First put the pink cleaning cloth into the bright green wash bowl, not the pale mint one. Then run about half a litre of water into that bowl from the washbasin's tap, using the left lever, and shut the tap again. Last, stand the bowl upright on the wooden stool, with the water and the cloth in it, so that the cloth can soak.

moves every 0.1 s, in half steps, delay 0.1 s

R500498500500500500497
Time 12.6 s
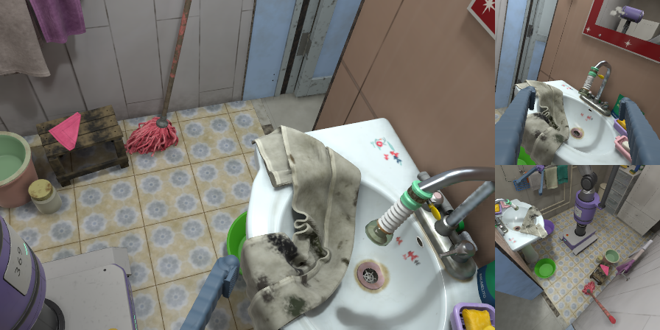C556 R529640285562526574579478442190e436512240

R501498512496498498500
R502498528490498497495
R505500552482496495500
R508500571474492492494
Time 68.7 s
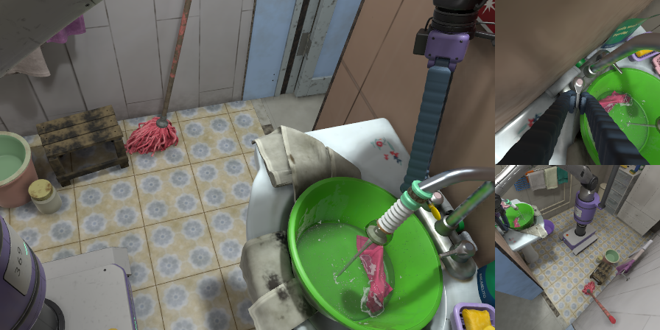C556 R599675356514592463448475418008e489542356

hold
hold
hold
hold
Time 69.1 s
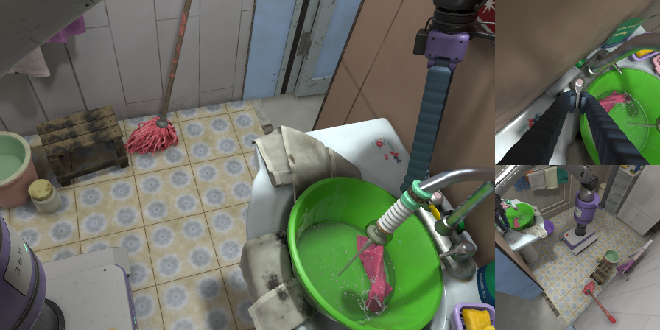C556 R599675356514592463448475418008e489542356

hold
hold
hold
hold
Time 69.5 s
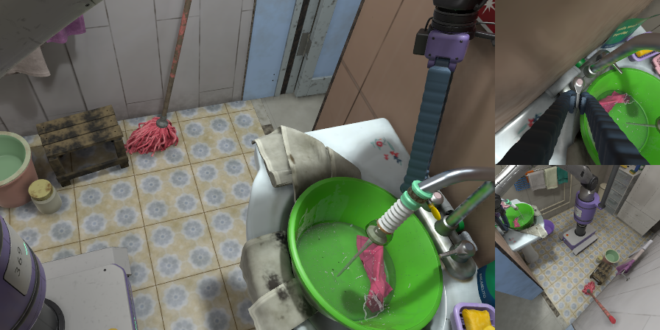C556 R599675356514592463448475418008e489542356

hold
hold
hold
hold
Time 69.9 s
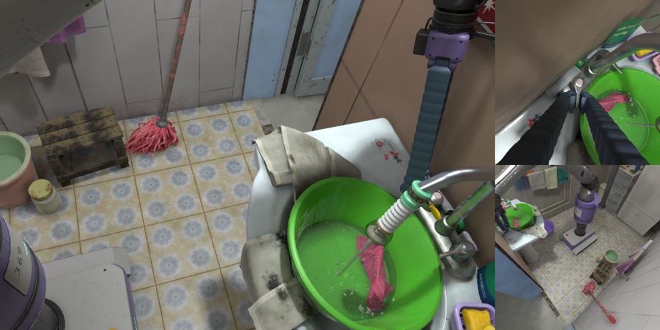C556 R599675356514592463448475418008e489542356

hold
hold
hold
hold
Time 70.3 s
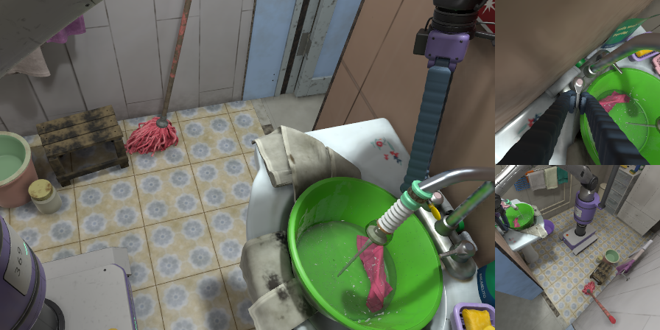C556 R599675356514592463448475418008e489542356

hold
hold
hold
hold
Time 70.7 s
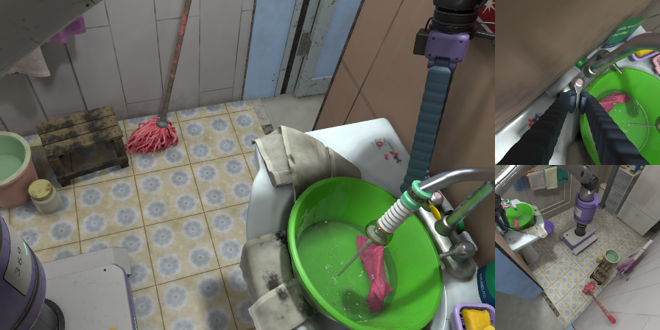C556 R599675356514592463448475418008e489542356

hold
hold
hold
hold
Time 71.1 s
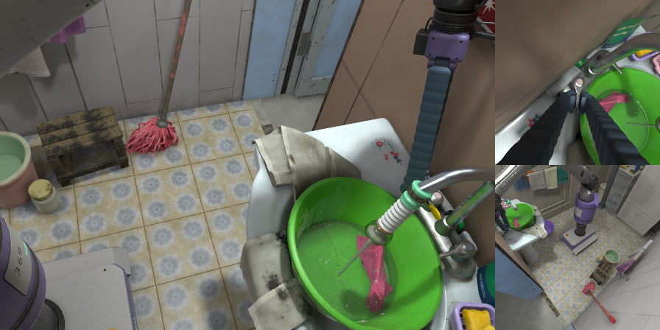C556 R599675356514592463448475418008e489542356

hold
hold
hold
hold
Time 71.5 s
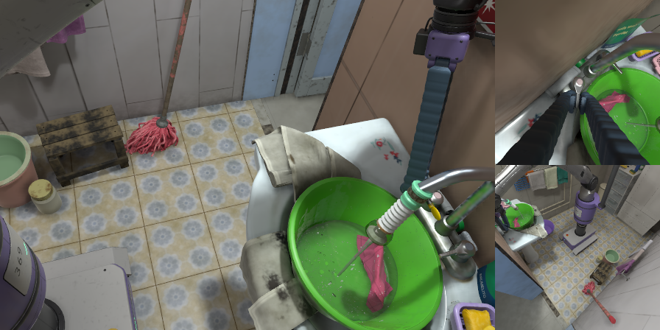C556 R599675356514592463448475418008e489542356

hold
hold
hold
hold
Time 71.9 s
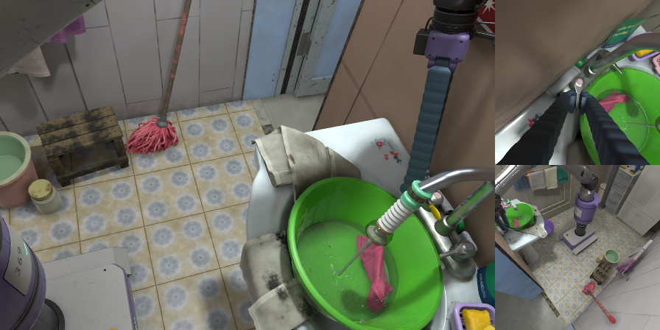C556 R599675356514592463448475418008e489542356

hold
hold
hold
hold
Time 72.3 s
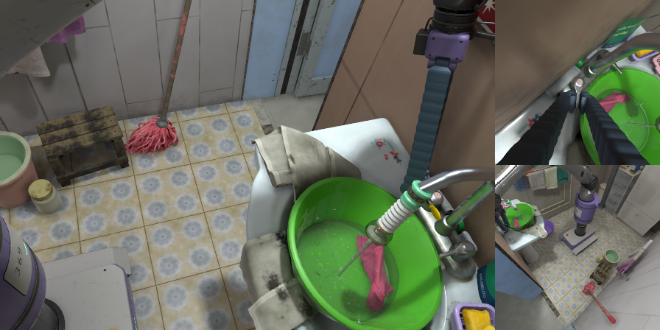C556 R599675356514592463448475418008e489542356

hold
hold
hold
hold
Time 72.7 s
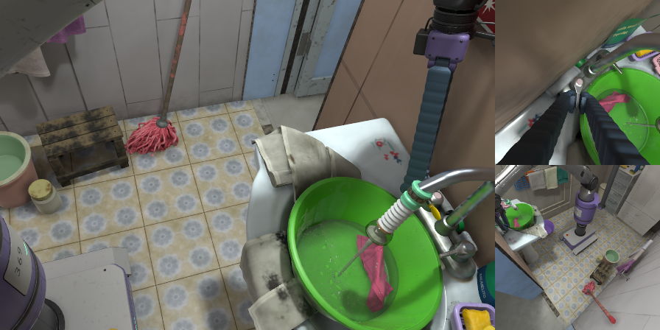C556 R599675356514592463448475418008e489542356

hold
hold
hold
hold
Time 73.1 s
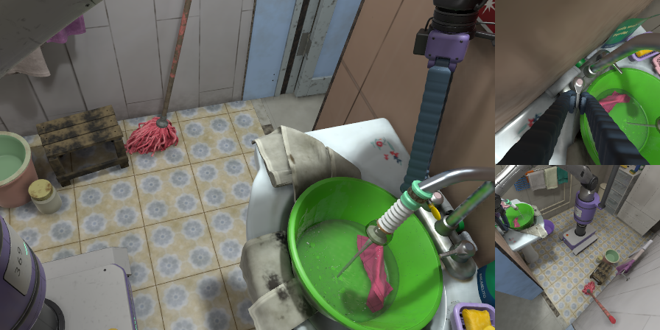C556 R599675356514592463448475418008e489542356

hold
hold
hold
hold
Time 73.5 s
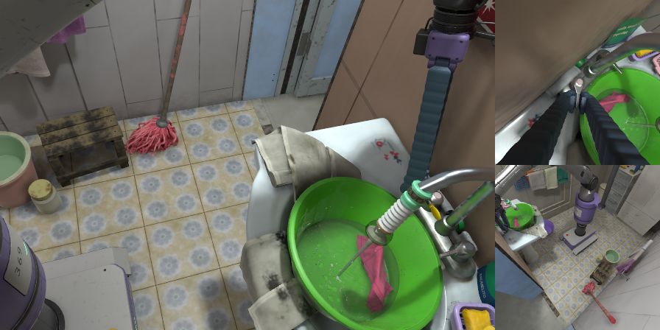C556 R599675356514592463448475418008e489542356

hold
hold
hold
hold
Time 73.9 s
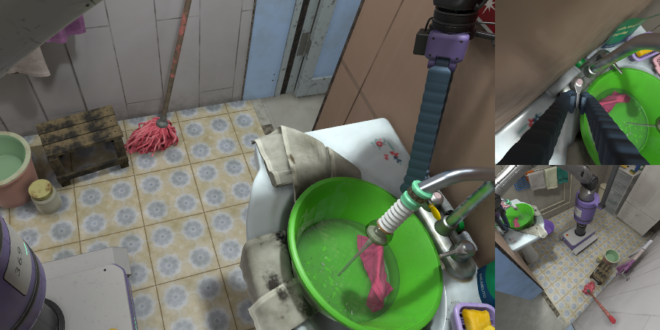C556 R599675356514592463448475418008e489542356

hold
hold
hold
hold
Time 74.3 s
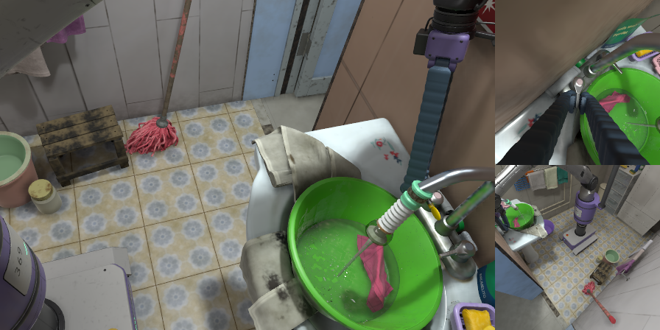C556 R599675356514592463448475418008e489542356

hold
hold
hold
hold
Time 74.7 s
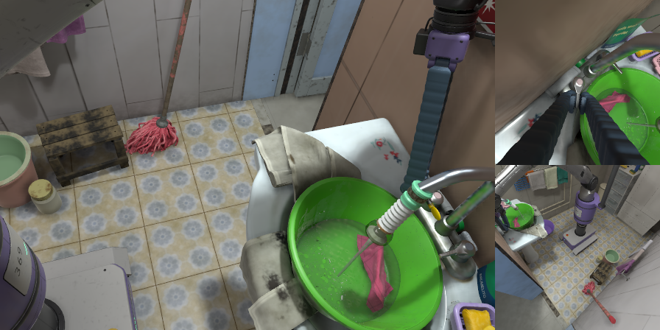C556 R599675356514592463448475418008e489542356

hold
hold
hold
hold
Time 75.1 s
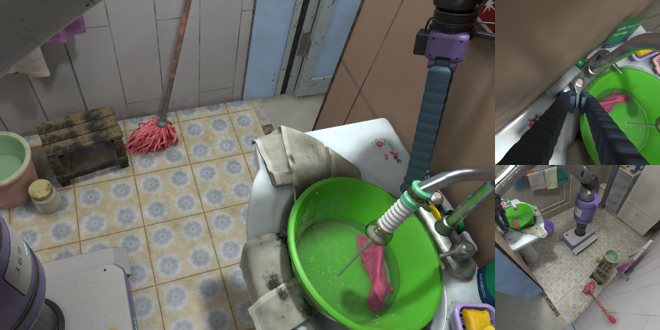C556 R599675356514592463448475418008e489542356

hold
hold
hold
hold
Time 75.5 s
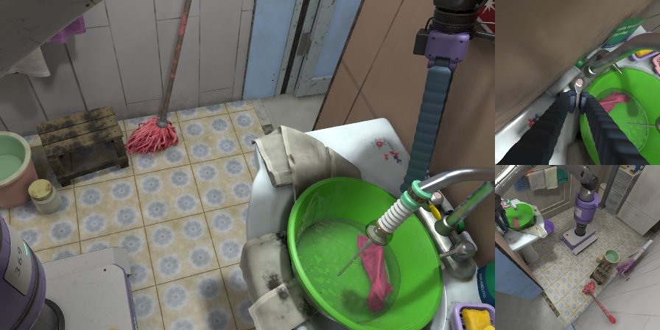C556 R599675356514592463448475418008e489542356

hold
hold
hold
hold
